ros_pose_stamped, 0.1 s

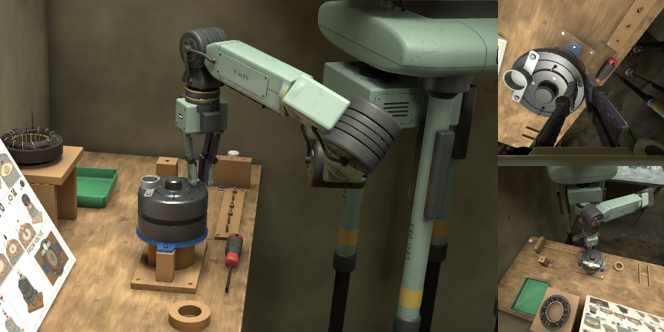R 506 -19 180, 0 0 -100, -99 -14 0, 14. Base. Camera 954 1372 768, -34 -87 -36, -94 34 6
pose: {position: {x: 0.5057, y: -0.0186, z: 0.1804}, orientation: {x: -0.754, y: 0.657, z: 0.000, w: 0.000}}
gripper: {position: 0.0141}
base: {forward: 0.0000, left: 0.0000, turn_left: 0.000}

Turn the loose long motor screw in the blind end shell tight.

pose: {position: {x: 0.5029, y: -0.0198, z: 0.1804}, orientation: {x: -0.894, y: 0.447, z: 0.000, w: 0.000}}
base: {forward: -0.0001, left: 0.0000, turn_left: 0.000}
